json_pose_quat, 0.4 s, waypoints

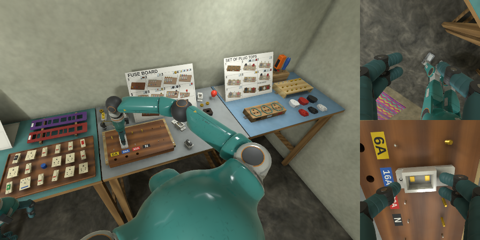R 554 29 75, 1 0 -100, 98 -22 1, 55, tips 0 -37 145, 12 35 147, -12 35 147. L 298 443 173, 1 0 -100, 54 -84 0, 49, tips 0 34 146, 12 -33 147, -12 -33 147. Base. Camera -90 142 856, 56 -41 -72, -54 -84 6
{"right": {"position": [0.554, 0.029, 0.075], "rotation": [0.004, 0.781, 0.624, 0.005], "gripper": 0.055, "thumb": [0.000, -0.037, 0.145], "index": [0.012, 0.035, 0.147], "middle": [-0.012, 0.035, 0.147]}, "left": {"position": [0.298, 0.443, 0.173], "rotation": [0.001, -0.960, -0.280, -0.005], "gripper": 0.049, "thumb": [0.000, 0.034, 0.146], "index": [0.012, -0.033, 0.147], "middle": [-0.012, -0.033, 0.147]}, "base": [0.000, 0.000, 0.000]}

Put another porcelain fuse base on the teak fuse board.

{"right": {"position": [0.526, -0.041, 0.103], "rotation": [0.004, 0.885, 0.465, 0.004], "gripper": 0.057, "thumb": [0.000, -0.036, 0.145]}}
